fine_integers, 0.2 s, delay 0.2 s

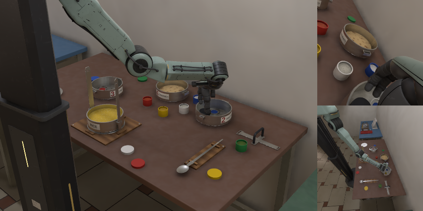R 602 -269 75, 2 3 -100, 76 65 3, 58, tips 20 16 149, 32 93 150, 8 93 150, -13 51 70. Base. Camera -851 -1044 999, 71 51 -49, 57 -82 -2
60222,-26882,7550,13052,28487,509,5799,2043,1621,14878,3153,9334,14993,769,9325,14957,-1334,5055,7013,0,0,0

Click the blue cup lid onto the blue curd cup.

60235,-26916,10715,13064,28503,531,5716,1943,1808,14879,3082,9413,14994,769,9425,14957,-1330,4836,7932,12,0,1
